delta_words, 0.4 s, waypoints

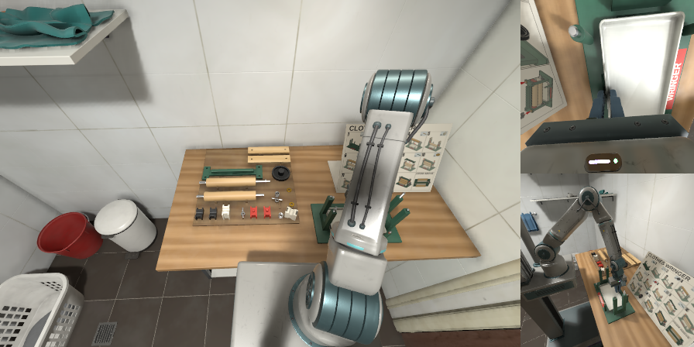R 368 756 420, 0 100 0, 1 0 -100, 10. Base. Camera 1567, 0 78 62, 100 0 0

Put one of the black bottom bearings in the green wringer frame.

R up 16 tipaway 0 open 4 B500500500
